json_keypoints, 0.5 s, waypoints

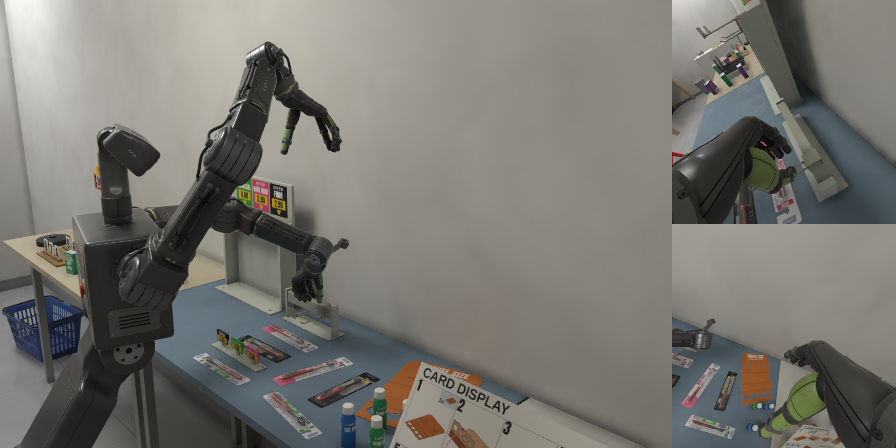R 440 -119 651, 0 0 -100, 100 0 0, 96, tips 15 -12 123, 21 106 124, 4 106 125, -13 107 122, -28 104 102. L 608 225 135, 23 6 -97, 21 -98 -1, 20, tips 15 -30 125, 21 -64 125, 4 -64 125, -13 -64 122, -28 -66 110. Base. Camera -167 -1473 863, 43 86 -26, 89 -45 -1
{"right": {"points": [440.7, -119.2, 771.2, 382.2, -119.1, 651.4, 498.2, -119.2, 651.0], "thumb": [14.9, -12.0, 123.1], "index": [21.1, 105.6, 124.2], "middle": [3.9, 106.3, 125.3], "ring": [-12.6, 106.7, 121.6], "little": [-28.2, 104.3, 102.2]}, "left": {"points": [579.9, 218.4, 251.7, 611.8, 205.9, 135.0, 603.3, 244.7, 135.3], "thumb": [14.8, -29.6, 124.5], "index": [21.2, -64.1, 125.5], "middle": [4.2, -64.5, 125.3], "ring": [-12.6, -64.5, 121.7], "little": [-27.9, -66.3, 109.6]}, "base": [0.0, 0.0, 0.000]}

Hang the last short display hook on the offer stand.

{"right": {"points": [440.8, -119.4, 771.1, 382.4, -119.2, 651.3, 498.4, -119.3, 650.9]}, "left": {"points": [580.0, 218.9, 213.0, 611.9, 206.3, 96.3, 603.4, 245.2, 96.5], "thumb": [14.7, -29.4, 124.6], "little": [-27.4, -65.6, 109.5]}, "base": [0.0, -0.2, 0.000]}
